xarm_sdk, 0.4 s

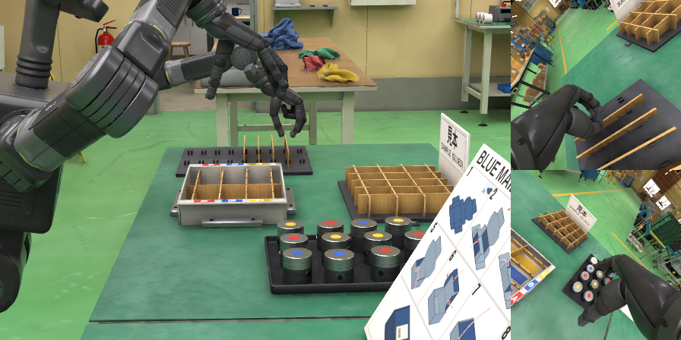R 447 -227 275, 0 0 -100, 100 0 0, 96, tips 15 -12 123, 21 106 124, 4 106 125, -13 107 122, -28 104 102. L 652 372 69, 0 0 -100, -97 22 0, 13, tips 15 -33 124, 24 -61 126, 6 -61 125, -10 -40 65, -21 -39 60. Base. Camera 233 -1532 486, 17 95 -26, 98 -18 -2
right.set_servo_cartesian([447.1, -226.7, 274.7, -179.9, 0.1, 90.0])
right.set_gripper_position(850)
right.move_thumb(15.0, -12.0, 123.1)
right.move_index(21.1, 105.6, 124.2)
right.move_middle(4.0, 106.3, 125.3)
right.move_ring(-12.5, 106.7, 121.6)
right.move_little(-28.1, 104.4, 102.2)
left.set_servo_cartesian([651.9, 372.2, 69.3, -179.8, -0.1, -102.9])
left.set_gripper_position(118)
left.move_thumb(14.8, -32.9, 124.3)
left.move_index(23.8, -61.4, 125.8)
left.move_middle(6.4, -61.1, 125.5)
left.move_ring(-9.6, -40.2, 65.5)
left.move_little(-21.2, -39.0, 59.8)
base.move(0.0, 0.0, 0.0)

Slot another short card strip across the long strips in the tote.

right.set_servo_cartesian([447.2, -226.7, 274.6, -179.9, 0.0, 90.0])
left.set_servo_cartesian([651.9, 372.3, 48.2, -179.8, -0.1, -102.9])
left.set_gripper_position(116)
left.move_thumb(14.9, -32.8, 124.4)
left.move_middle(6.4, -61.3, 125.6)
left.move_ring(-9.6, -40.3, 66.4)
left.move_little(-20.8, -38.7, 59.2)
